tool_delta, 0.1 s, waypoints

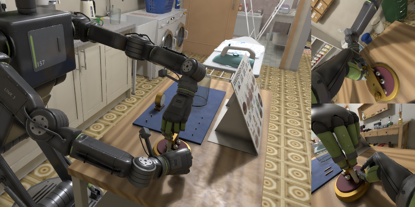R 112 552 680, 11 54 84, 98 -21 1, 0, tips 18 38 124, 16 57 126, 6 44 75, -10 40 66, -21 39 59. L 78 482 689, 2 100 0, 49 -1 87, 8, tips 16 -34 124, 24 -56 125, 7 -58 125, -10 -43 56, -22 -42 51. Base. Camera 596, 3 47 88, 100 -6 0

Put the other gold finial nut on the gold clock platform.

R490494507501498500510t482488500i500500500m500500500r500501500l500499500 L499500502499501469509t500504500i500496500m500495500r501501501l501500501 B500500500
